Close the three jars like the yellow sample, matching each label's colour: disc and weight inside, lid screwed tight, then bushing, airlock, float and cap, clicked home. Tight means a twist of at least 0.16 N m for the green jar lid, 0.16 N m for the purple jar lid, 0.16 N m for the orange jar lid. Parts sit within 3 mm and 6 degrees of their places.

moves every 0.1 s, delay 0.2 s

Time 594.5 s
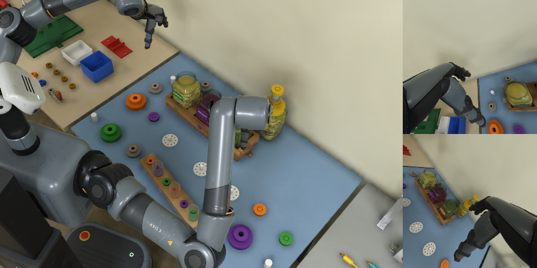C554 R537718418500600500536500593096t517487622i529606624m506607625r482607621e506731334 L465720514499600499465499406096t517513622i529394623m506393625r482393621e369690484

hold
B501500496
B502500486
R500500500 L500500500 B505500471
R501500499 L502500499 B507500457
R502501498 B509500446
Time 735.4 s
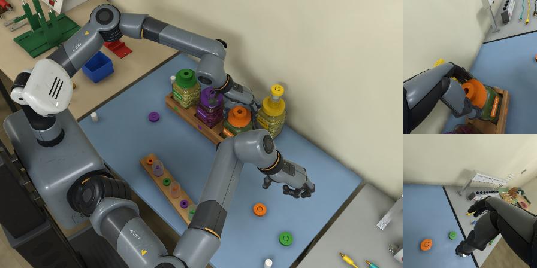C554 R560738383500600500599500485085t517496624i528597625m506598624r487540566e490701308 L536760461501600498400500493070t517498623i527412625m506411624r487459558e432697499

Lt500501500i500499500m500499500r500500501
L502499501500498500500t500501500r500501501
Lt500501500i500498500m500498500
L500499500499496500500t500501500i500497500m500497500
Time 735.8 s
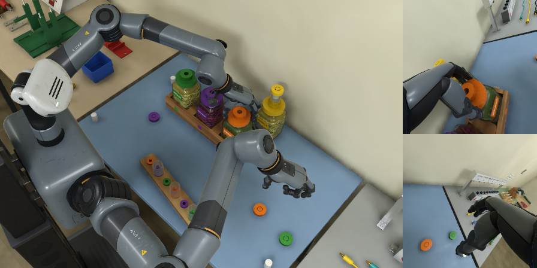C554 R560738383500600500599500485085t517496624i528597625m506598624r487540566e490701308 L536760461500600498400500492072t517500623i527411625m506410624r487458557e432697499

L500500500499479500500t500502500i500496500m500496500
L500500500500461500500t500505500i501493500m500494500r500501504
L500499499500453500500t500503500r500501506
L500500500500450500500r500501506
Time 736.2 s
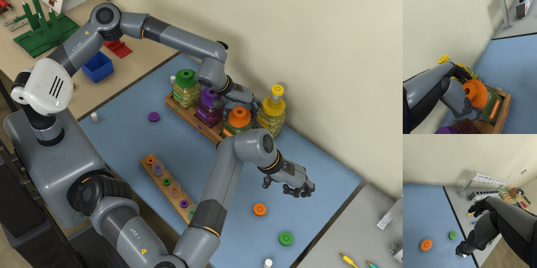C554 R560738384500600500599500485085t517496624i528597625m506598624r487540566e490701308 L536760462501600497405500470079t517503623i528408625m506406624r487459558e433694497

L500501501501449500500r500500504
L500501501501448501500t500496501i500502500m500502500r500500503
L499500500500448501500t500493500i500505500m500505500
L499500499500451500500t500494500m500505500
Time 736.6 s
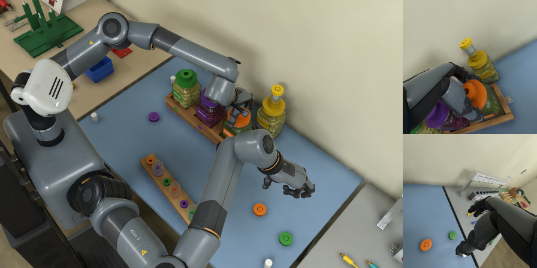C554 R560738383500600500599500485085t517496624i528597625m506598624r487540566e490701308 L536760462502600499451500413085t517505623i528403625m506403624r487460565e442689481

L498501499501469500500t500495500i500504500m500505500
L499501499501491501500t500499500i500504500m500505500
L499500501500518500500i500505500m500501500
L500500501500540500500t500497500i500501500m500501500
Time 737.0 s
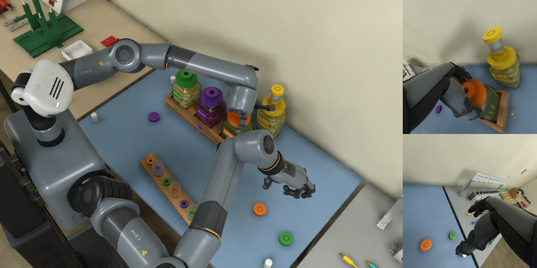C554 R561738383500600500599500485085t517496624i528597625m506598624r487540566e490701308 L536760462502600501505500400073t517498623i528409625m506408624r487460566e451698464

L499499499500549500500t500489501i500502500m500503500r500499499e474474539
L500499499500551500500t500483501i500505501m500506500r500500497
L500499500500552500500t500482500i499507500m500508499
L500500501500552500500i499508500m500509499r500500497
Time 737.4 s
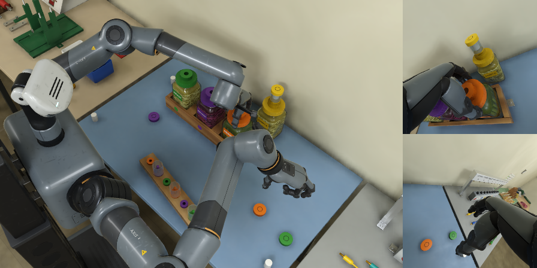C554 R560738383500600500599500485085t517496624i528597625m506598624r487540566e490701308 L536760462502600499450500413071t518497624i528410625m506409625r487460566e445690475

L501500501500551499500t498483499r500500497
L501500501500549499500t496484499i500506500r500500497
L500500503500539500500t492484499r500500497
L500500507500527500500t489486499r500500497
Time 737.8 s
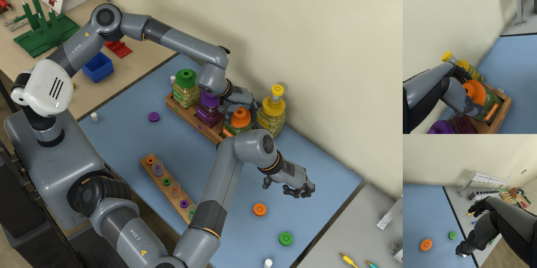C554 R560738383500600500599500485085t517496624i528597625m506598624r487540566e490701308 L536760460501600498404500472067t523495624i527413625m506410624r487460562e435692493

R500500502 L501500509500519499500
R500500503 L501500512500515499500t486488499m501507500r500499498
R500500504 L502500513500510500500t492488500m500505500
R501500505 L502500514r500499499
